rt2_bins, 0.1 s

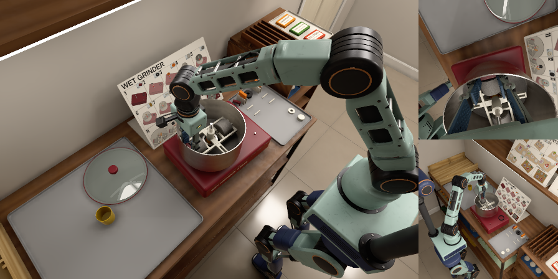R 508 265 196, -1 -1 -100, 100 -6 -1, 38. Base. Camera 158 552 926, 37 -40 -84, -69 -72 4

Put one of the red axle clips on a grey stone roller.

0 128 128 128 128 128 128 206 128 128 128
